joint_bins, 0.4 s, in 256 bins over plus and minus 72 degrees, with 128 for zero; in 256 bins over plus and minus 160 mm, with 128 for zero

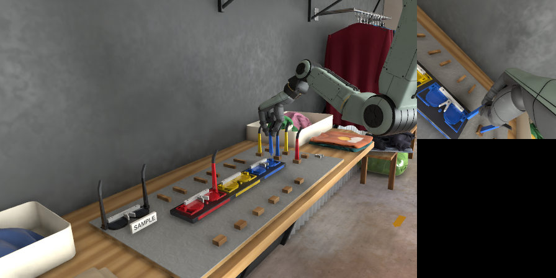R joints 10 10 102 21 -76 -39, 637 -13 147, 10 -5 -99, 88 48 7, 0, tips 21 45 148, 22 67 151, 8 54 76, -14 52 67. Torso joints 774. Base. Camera -265 715 436, 86 -44 -26, -47 -88 -5

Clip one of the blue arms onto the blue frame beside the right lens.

127 125 130 123 133 142 0 129 128 128 128 128 128 128 128 128 128 128 128 128 128 128 128
